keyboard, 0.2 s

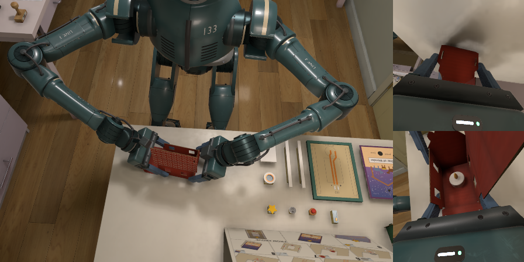R -66 928 394, 75 64 -17, -22 0 -97, 77. L 25 899 374, -57 81 13, -22 0 -98, 92. Base. Camera 944, 2 88 48, 100 -3 0

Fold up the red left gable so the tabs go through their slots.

R> x1 L> a3 x1
